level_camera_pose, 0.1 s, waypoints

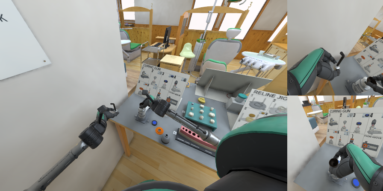R -6 456 439, -62 74 26, 38 -1 92, 17, tips 15 23 124, 15 67 126, 7 44 63, -10 41 57, -22 41 52. L -163 433 359, 50 57 65, 79 1 -62, 9, tips 15 -31 124, 15 -65 125, 7 -45 65, -10 -42 58, -22 -41 53. Base. Head -20 40. Camera 612, 0 65 76, 100 0 0
R499614360438574526538499592017t500500500i500500500m500500500r500500500l500500500 L459608340550557565579501438009t500500500i500500500m500500500r500500500l500500500 B500500500 E500500

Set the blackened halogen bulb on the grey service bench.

R500610356438574526538499592003t500512498i501487497m500501499r500501499l500501499 L459608340550557565579501439000t500494499i501506499 B500500501
